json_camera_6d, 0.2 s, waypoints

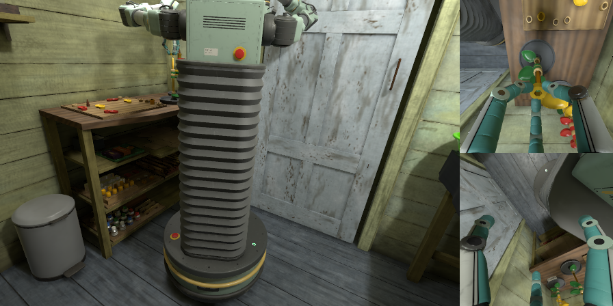R 139 -520 1115, -6 92 39, -100 -8 5, 142, tips 0 -82 147, 71 41 147, -71 41 147. L -344 -603 1419, -7 92 39, -100 -6 -2, 21, tips 0 19 146, 12 -7 146, -19 -11 146. Base. Camera 1117, 6 -92 -39
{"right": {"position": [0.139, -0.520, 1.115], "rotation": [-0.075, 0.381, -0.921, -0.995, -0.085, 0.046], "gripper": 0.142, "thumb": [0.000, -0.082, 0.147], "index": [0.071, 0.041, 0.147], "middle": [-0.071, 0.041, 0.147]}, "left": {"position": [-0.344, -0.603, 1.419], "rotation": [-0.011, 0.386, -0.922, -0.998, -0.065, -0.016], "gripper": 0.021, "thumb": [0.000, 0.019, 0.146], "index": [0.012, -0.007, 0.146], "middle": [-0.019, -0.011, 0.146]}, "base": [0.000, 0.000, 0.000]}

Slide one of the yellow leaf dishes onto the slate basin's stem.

{"right": {"position": [0.139, -0.520, 1.115], "rotation": [-0.075, 0.382, -0.921, -0.995, -0.084, 0.046], "gripper": 0.142, "thumb": [0.000, -0.082, 0.147], "index": [0.071, 0.041, 0.147], "middle": [-0.071, 0.041, 0.147]}, "left": {"position": [-0.346, -0.577, 1.429], "rotation": [-0.009, 0.387, -0.922, -0.998, -0.063, -0.017], "gripper": 0.005, "thumb": [0.000, 0.014, 0.144], "index": [0.006, -0.004, 0.143], "middle": [-0.012, -0.007, 0.143]}, "base": [0.000, 0.000, 0.000]}
